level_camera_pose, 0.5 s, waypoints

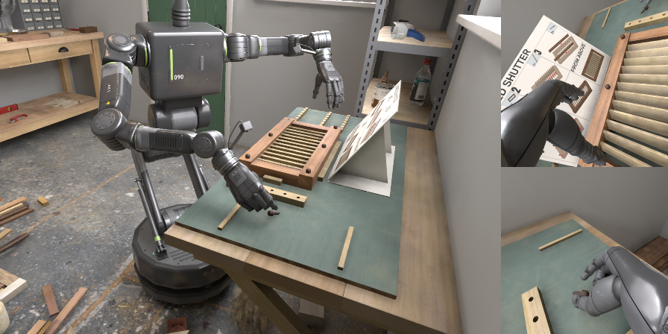R 80 496 742, 66 73 20, 29 0 -96, 15, tips 15 25 125, 15 68 125, 6 44 74, -10 40 66, -22 39 60. L 289 359 1230, -1 100 0, -36 0 93, 96, tips 15 12 123, 21 -105 124, 4 -106 125, -12 -106 122, -28 -104 102. Base. Camera 1333, 2 47 88, 100 -5 0
R520624436566573520529500404015t500500500i500500500m500500500r500500500l500500500 L572590557499600500464500593096t500500500i500500500m500500500r500500500l500500500 B500500500

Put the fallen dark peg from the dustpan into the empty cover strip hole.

R520632435564573524535500406015i499500500
